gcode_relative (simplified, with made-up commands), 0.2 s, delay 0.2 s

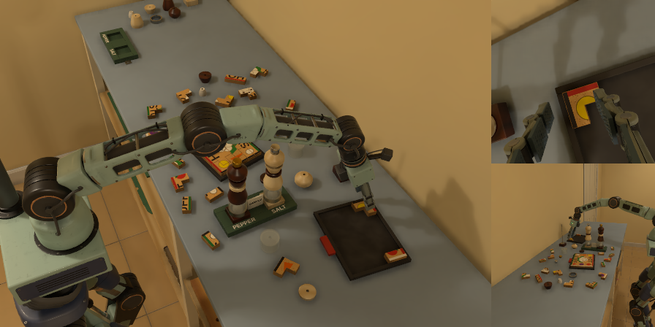R 796 -158 61, 34 -2 -94, -17 -98 -4, 56. Base. Camera 95 -846 1135, 30 63 -72, 90 -44 0

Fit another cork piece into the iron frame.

G91 G1 X-10.0 Y24.4 Z7.5 A4.2 B1.4 C-6.5 S41.7
